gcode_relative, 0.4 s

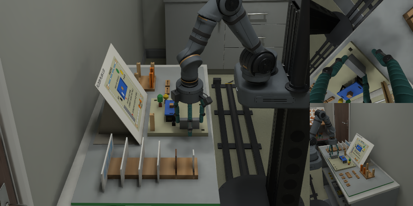R 347 230 61, 0 -14 -99, -3 99 -14, 91. Base. Camera 334 1670 958, 9 -87 -48, -100 -8 -4

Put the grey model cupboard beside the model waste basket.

G91 G1 X-0.3 Y0.5 Z-3.7 A0.0 B0.0 C0.0 S87.4
